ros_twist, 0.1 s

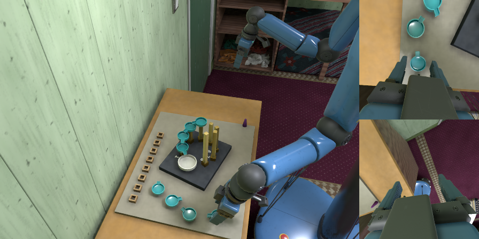R 523 -201 153, 17 0 -98, 0 -100 0, 94. L 329 517 59, 34 6 -94, 16 -99 0, 60. Camera 175 1003 935, 36 -63 -69, -88 -47 -3

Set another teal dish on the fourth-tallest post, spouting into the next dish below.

right_twist: {linear: {x: 0.000, y: 0.000, z: 0.000}, angular: {x: 0.00, y: 0.00, z: 0.00}}
right_gripper: {position: 0.094}
left_twist: {linear: {x: 0.000, y: 0.000, z: -0.037}, angular: {x: 0.00, y: 0.00, z: 0.00}}
left_gripper: {position: 0.060}
